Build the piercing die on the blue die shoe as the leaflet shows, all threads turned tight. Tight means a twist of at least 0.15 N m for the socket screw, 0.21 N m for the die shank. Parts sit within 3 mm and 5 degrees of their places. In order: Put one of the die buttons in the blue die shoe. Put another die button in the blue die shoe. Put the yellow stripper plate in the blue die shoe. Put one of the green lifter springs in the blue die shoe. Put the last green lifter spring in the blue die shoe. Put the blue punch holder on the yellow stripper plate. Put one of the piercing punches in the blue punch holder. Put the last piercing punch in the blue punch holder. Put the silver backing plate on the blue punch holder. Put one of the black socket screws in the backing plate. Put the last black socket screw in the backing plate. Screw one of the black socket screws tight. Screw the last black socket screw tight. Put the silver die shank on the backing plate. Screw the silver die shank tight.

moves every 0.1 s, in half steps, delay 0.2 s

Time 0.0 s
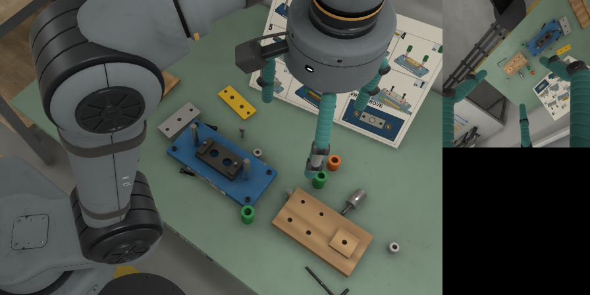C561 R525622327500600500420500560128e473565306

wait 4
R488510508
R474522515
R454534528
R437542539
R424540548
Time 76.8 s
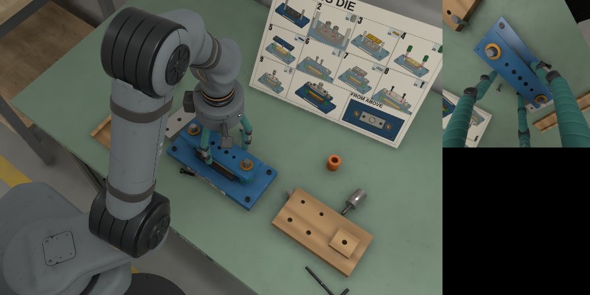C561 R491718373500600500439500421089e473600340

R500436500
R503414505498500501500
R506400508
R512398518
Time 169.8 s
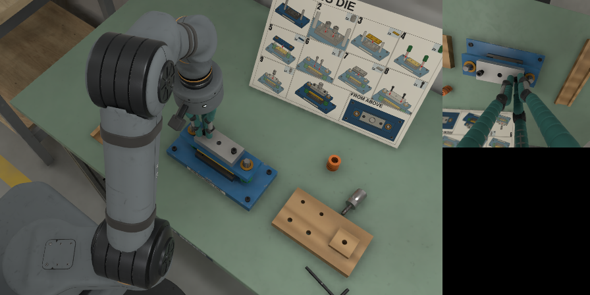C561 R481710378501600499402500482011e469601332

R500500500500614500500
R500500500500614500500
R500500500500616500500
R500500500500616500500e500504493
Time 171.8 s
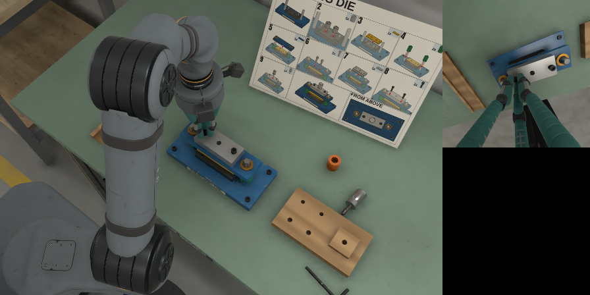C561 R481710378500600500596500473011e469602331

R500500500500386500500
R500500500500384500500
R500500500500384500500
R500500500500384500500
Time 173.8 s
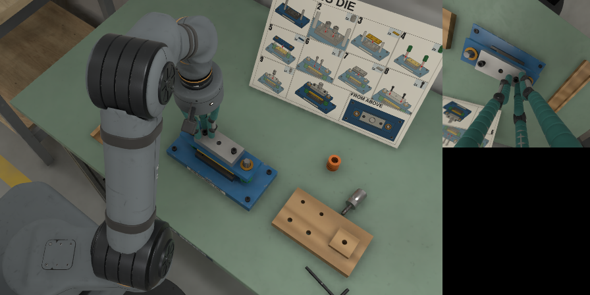C561 R481710378500600500416500445020e469601332

R500500500499386498500
R500500500500386500500
R500500500500384500500
R500500500500392500500
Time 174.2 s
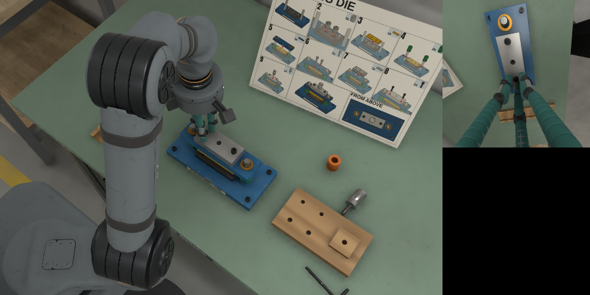C561 R481710378500600500500500400020e469601332

R500500500500434500500
R500500500500478500500
hold
hold
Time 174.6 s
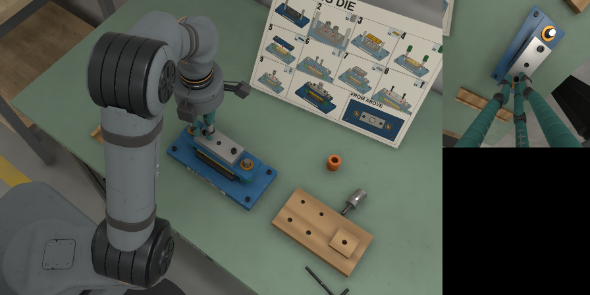C561 R481710378499600500566500425020e469601332

R500500500500548500480e501506494
R500500500500598500500
R500500500500616500500
R500502500500616500500
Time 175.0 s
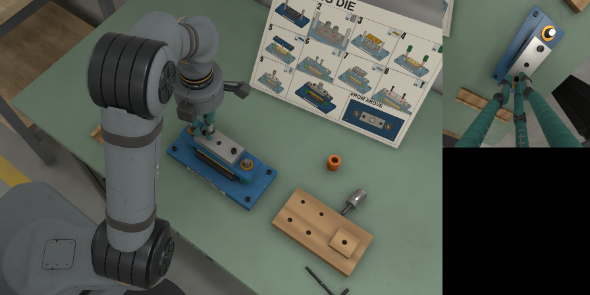C561 R481710378500600500556500417019e469601332

R500502500500616500500
R500502500500616500500
R500502500501616502500
R500502500501614502500
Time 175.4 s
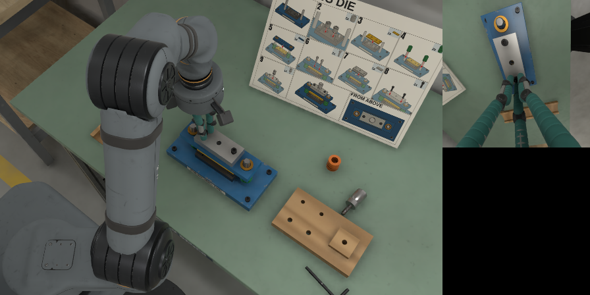C561 R481710378500600500472500404012e469601332

R500502500499616503500e503506498
R500502500499616503500
R500502500500616500500
R500502500500616500500
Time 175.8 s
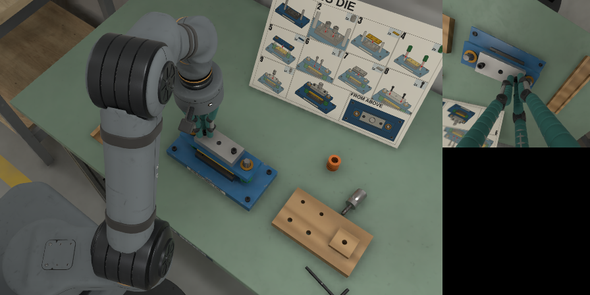C561 R481710378500600500408500461011e469601332

R500502500500616500500
R500502500500616500500
R500502500500614500500
R500502500500614500500
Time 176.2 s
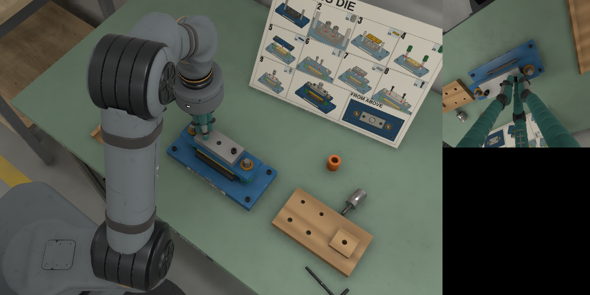C561 R481710378500600500411500546011e469601332

R500502500500616500500e501504494
R500502500500616500500
R500502500502616499500
R500502500500616500500
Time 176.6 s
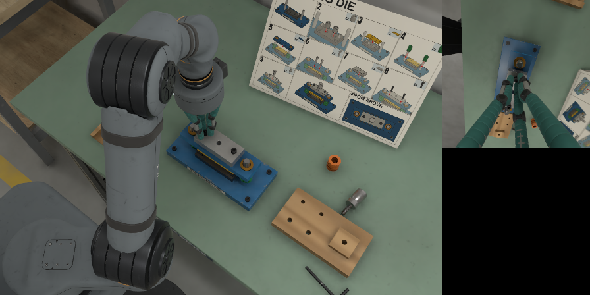C561 R481710378500600499479501598011e469602332

R500502500500616500500
R500502500500616500500
R500502500500616500500
R500502500500616500500
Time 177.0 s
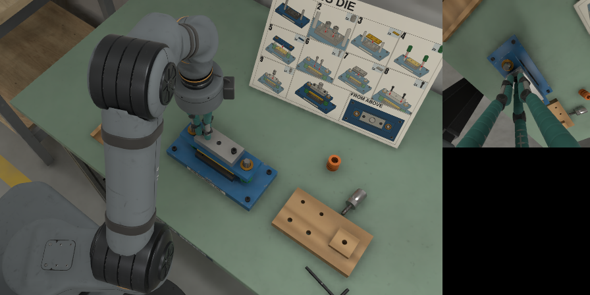C561 R481710378500600500562500579011e469602332

R500502500500614500500e499502496
R500502500500606500500
R500502500500566500500
R500502500500524500500
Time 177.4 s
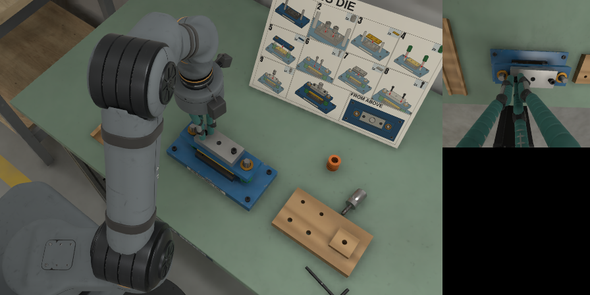C561 R481710378500600500600500502011e469602332

hold
hold
R500500500500450500510
R500500500500400500508
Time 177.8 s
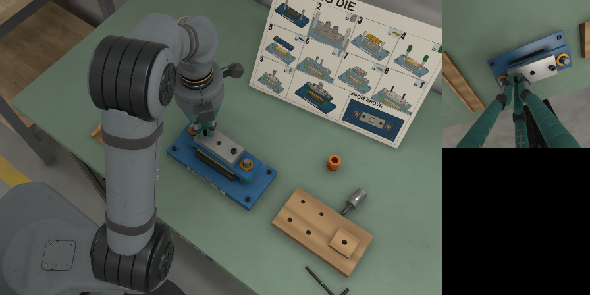C561 R481710378500600500596500472011e469602332

R500500500500382500500
R500500500500382500500
R500500500500384500500
R500500500500384500500
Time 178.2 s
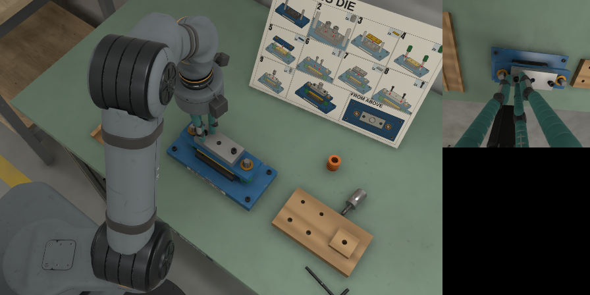C561 R481710378500600499595500531020e469601332

R500500500500382500500
R500500500500382500500
R500500500500384500500e501506494
R500500500500384500500
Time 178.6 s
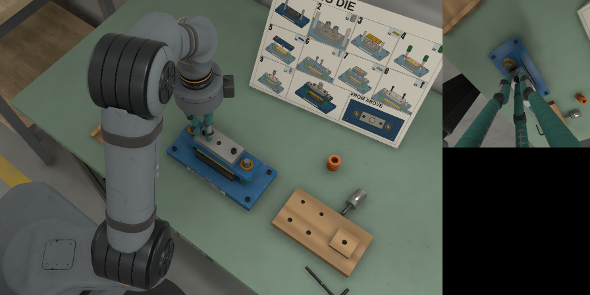C561 R481710378500600500536500593020e469601332

R500500500500382500500
R499500503500382500500
R499500503500384500500
R500500500500384500500
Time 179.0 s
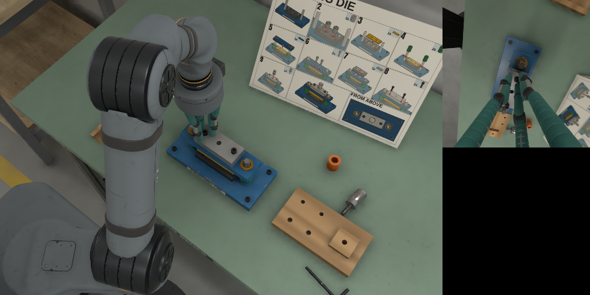C561 R481710377500600500449500586020e469602331

R501500497500384500500
R500500500498384501500
R500500500498384501500
R500502500500382500500
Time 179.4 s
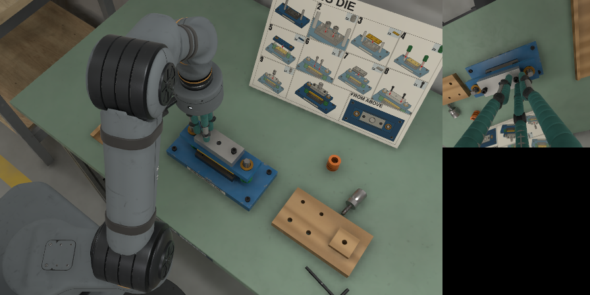C561 R481710378500600500403500526020e469601331

R500502500502382499500
R500500500499384498500
R500500500499384498500
R500500500500382500500
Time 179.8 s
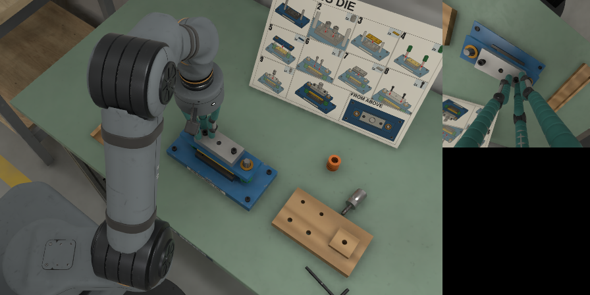C561 R481711378500600500426500433020e469601332

R502500499500382500500
R502500499500384500500e502506496
R500500500499384498500
R500500500500390500500
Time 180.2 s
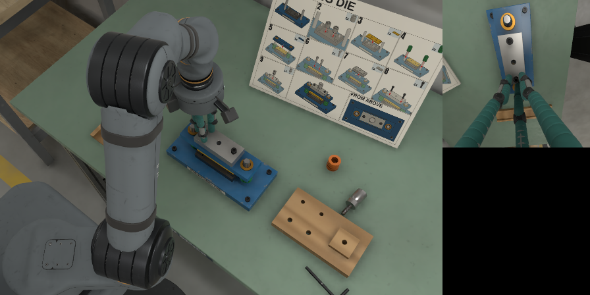C561 R481711378500600500506500400020e469601332

R498500501500432500500
hold
hold
R500500500500500500500
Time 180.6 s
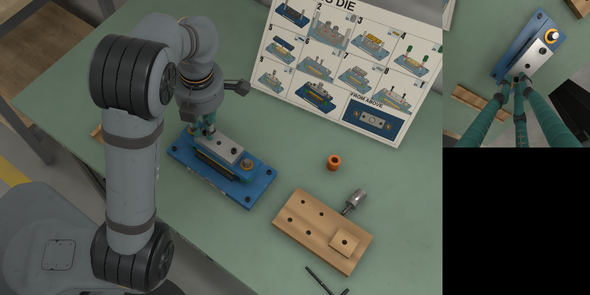C561 R481711378500600500571500430020e469602332

hold
hold
R500500500500550500480
R500500500500598500500
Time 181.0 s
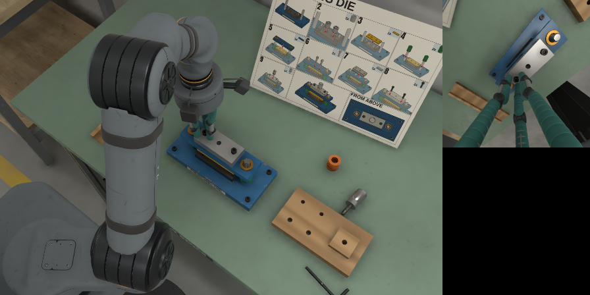C561 R481711378500600500572500431020e469601332

R500500500500614500500
R500500500500616500500
R500498500500616500500
R500498500500616500500
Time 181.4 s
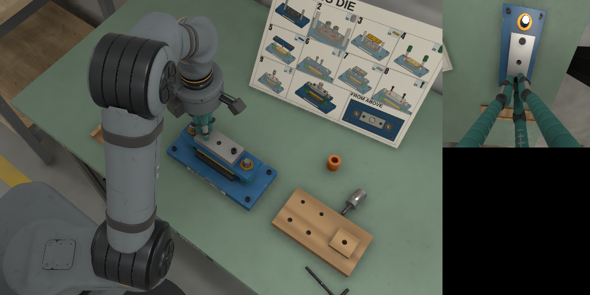C561 R481711378500600500512500401012e469601332

R500498500500616500500e500502493
R500498500500616500500
R500498500503616501500
R500498500503614501500
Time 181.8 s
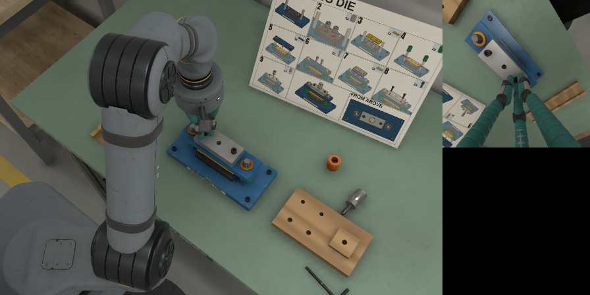C561 R481711378500600499431500428012e469601332

R500498500500614500500
R500498500500616500500
R500498500501616502500
R500498500501616502500
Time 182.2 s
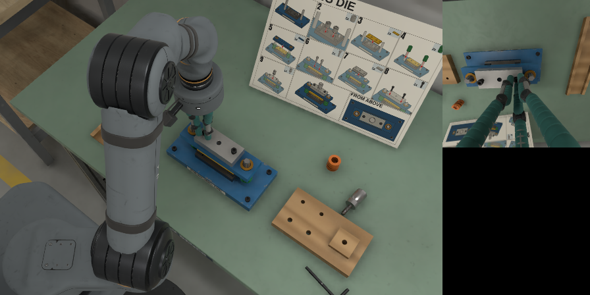C561 R481711378500600499400500507012e469601332

R500498500500616500500e499502496
R500498500500616500500
R500498500500614500500
R500498500500614500500
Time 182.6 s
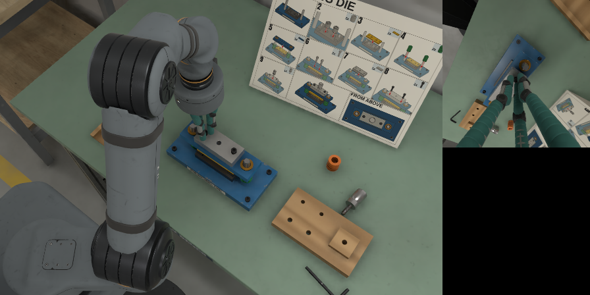C561 R481711378500600499443500582011e469601332

R500498500500616500500
R500498500500616500500
R500498500500616500500e500504493
R500498500500616500500
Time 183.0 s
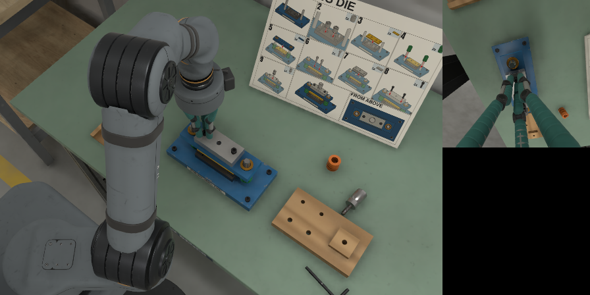C561 R481711378500600500527500596011e469601332

R500498500502614499500
R500498500500614500500
R500498500500616500500
R500498500500608500500
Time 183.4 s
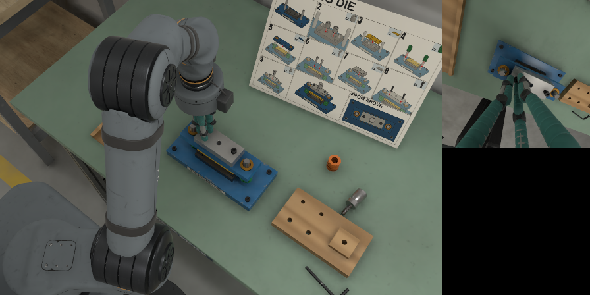C561 R481711378500600500591500541011e469602332

R500498500500566500500
R500498500500524500500
R500500500500494500500
hold
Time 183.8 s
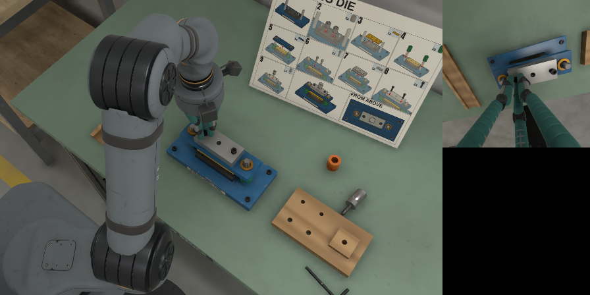C561 R481711378500600500598500481012e469602332

hold
hold
hold
R500500500500454500510
R500500500500408500508
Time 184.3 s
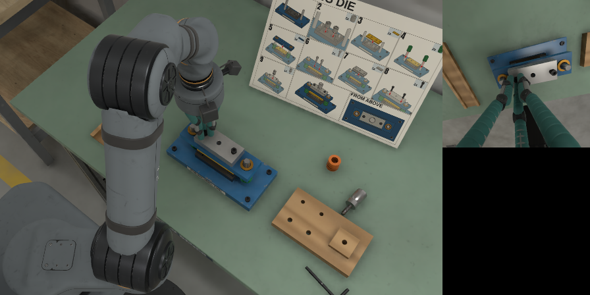C561 R481711378500600500599500484011e469602332

R500500500500392500500
R500500500500390500500
R500500500500388500500
R500500500502390499500
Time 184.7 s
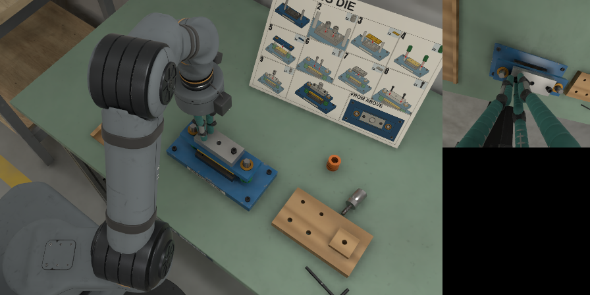C561 R481711378500600500588500547011e469601332

R500500500502390499500
R500500500499390498500
R500500500499390498500
R500500500500390500500
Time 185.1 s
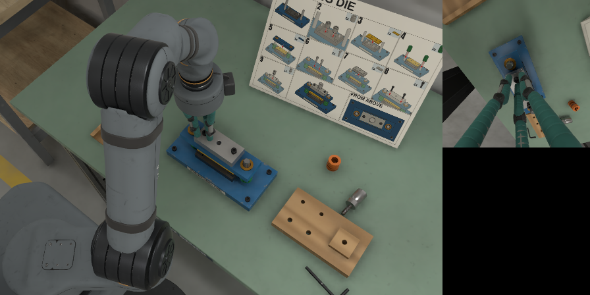C561 R481711378500600501533500594019e469601332

R502500499500390500500
R502500499500398500500
R500500500500438500500
R498500501500480500500
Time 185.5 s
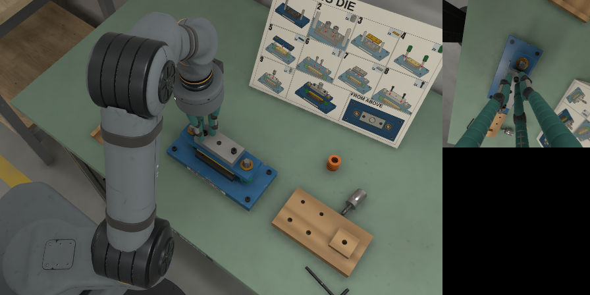C561 R481711378500600500444500583019e469601332

hold
R500500500500500500500
hold
R500500500500500500480
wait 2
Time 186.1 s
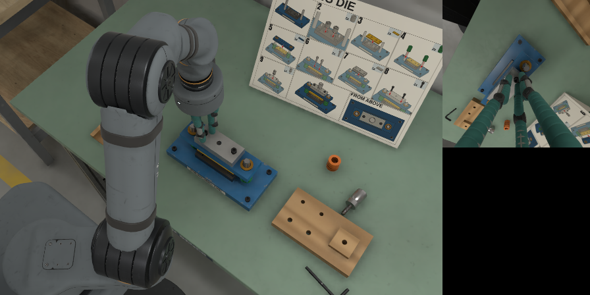C561 R481711378500600500430500571019e469601332

hold
R500500500
hold
R500500500500508500500
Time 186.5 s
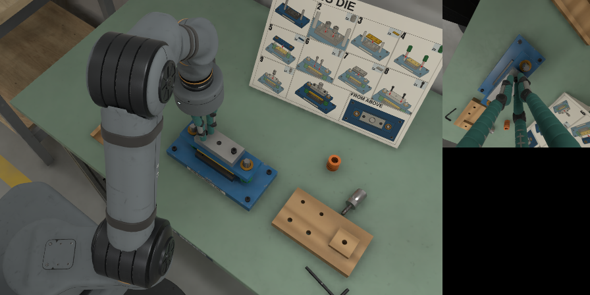C561 R481711378500600500430500571012e469601332

R500500500500544500500e501506497
R500500500500582500500
R500500500500600500500
R500500500500604500500
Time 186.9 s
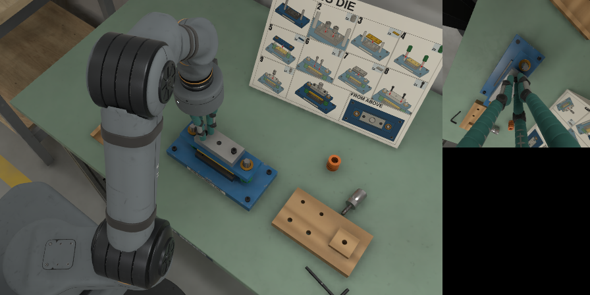C561 R481711378500600500441500581011e469601332

R500500500501606502500
R500500500501606502500
R500500500500606500500
R500500500500606500500
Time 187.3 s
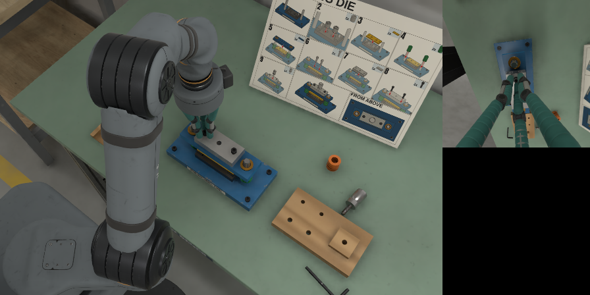C561 R481711378500600500514500599012e469601332

R500500500500606500500e501504497
R500500500500606500500
R500500500501606502500
R500500500501598502500
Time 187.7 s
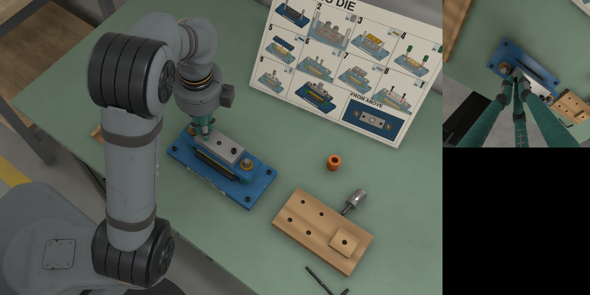C561 R481711378500600500580500560012e469601332

R500500500500562500500
hold
hold
hold
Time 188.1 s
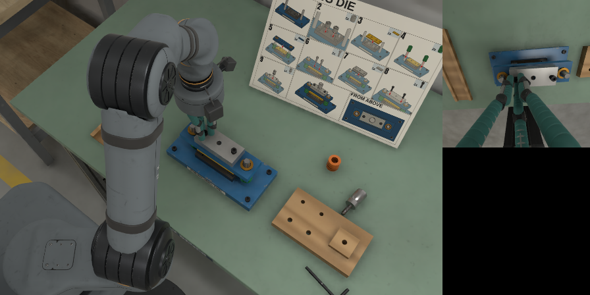C561 R481711378500600501600500501012e469601332

R500500500500500500510
R500500500500500500509
hold
hold
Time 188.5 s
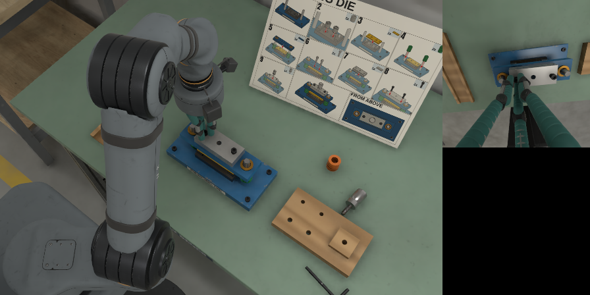C561 R481711378500600500600500496013e469601332

hold
hold
R500492500
R502478499500498500500
R507470496500486500500
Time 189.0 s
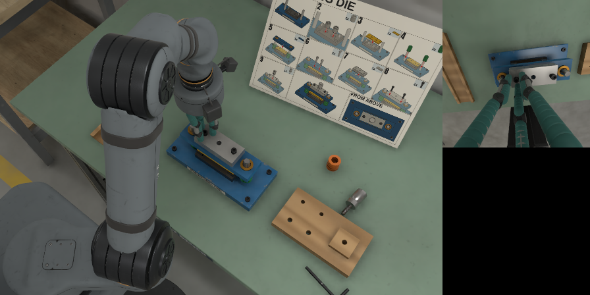C561 R481711378500600500600500497021e469601332

R511474491500468500500
R514480488500454500500
R518482488500448500500
R520484487500446500500
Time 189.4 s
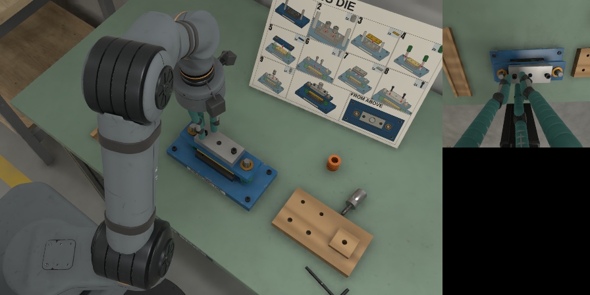C561 R482706377500600500600500509021e469599329

R519488485499444498500
R518492483499444498500
R517494486498444501500
R517496486498444501500
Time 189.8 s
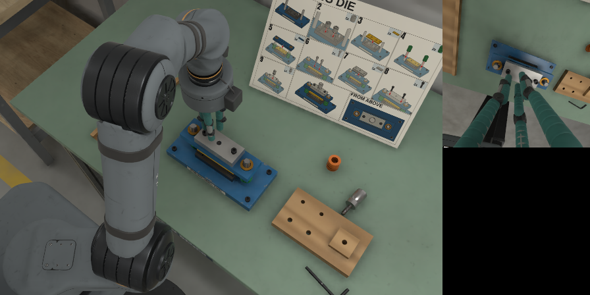C561 R486702374500600501588500548021e470598325

R519500485500444500500
R519504485500444500500
R519504485499444498500
R520506487499444498500
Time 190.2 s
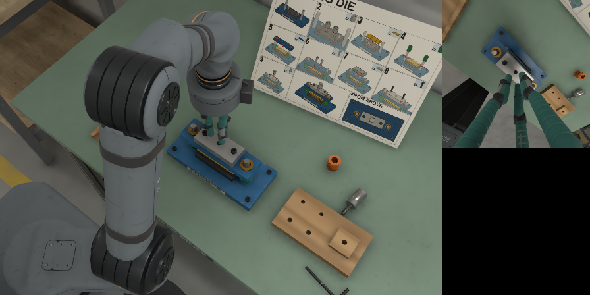C561 R490701371500600500560500580021e471598323

R519506485500444500500
R519506485500446500500
R517506486500450500500
R512506489500460500500
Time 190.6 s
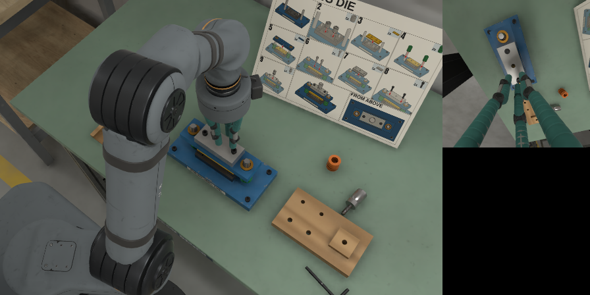C561 R494702367500600500521500598021e473598321

R510504493500472500500
R505500497500484500500
R502500499
hold
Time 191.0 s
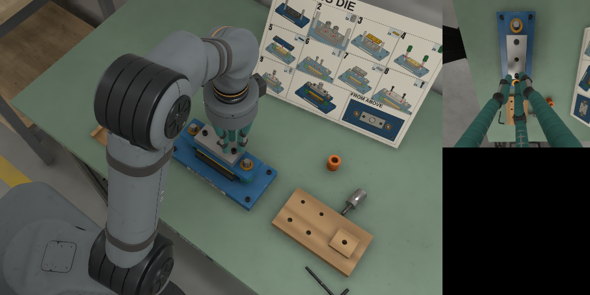C561 R497704365500600500490500599021e474599320

hold
hold
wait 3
R501512502500500500504
R501526502
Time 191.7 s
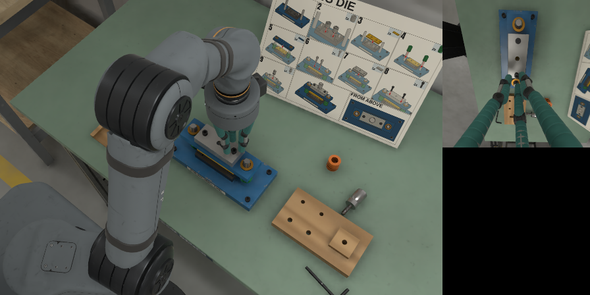C561 R497704365500600500488500599021e474599320

R498528501
R498520501e504510502
R500510500
hold
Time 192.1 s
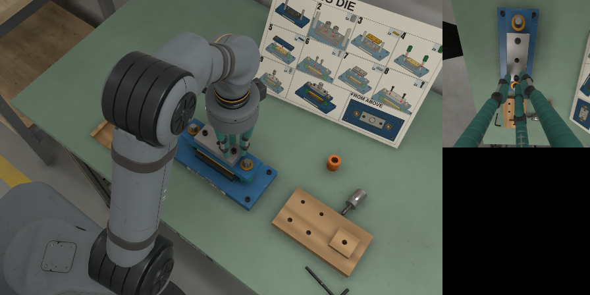C561 R497708365500600500487500599025e475600322

hold
R500500500
R500500500500500500475
hold
